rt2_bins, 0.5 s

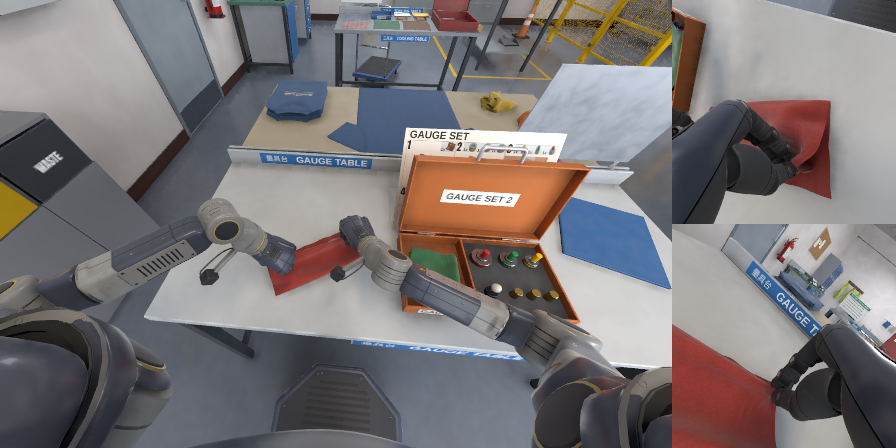R 502 18 40, 40 21 -89, 79 41 45, 0, tips 12 39 125, 19 51 125, 8 48 124, -10 43 56, -22 42 51. L 397 189 40, 40 21 -89, 28 90 34, 0, tips 13 -41 124, 20 -53 126, 6 -46 124, -10 -43 56, -22 -42 51. Base. Head 5 52. Camera 108 7 606, 61 5 -79, 9 -100 0

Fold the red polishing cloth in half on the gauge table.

0 130 132 130 135 116 128 255 128 128 128 128 128 128 128 128 128 128 128 128 128 128 128 129 130 130 181 122 128 255 128 128 128 128 128 128 128 128 128 128 128 128 128 128 128 128 128 128 128 128
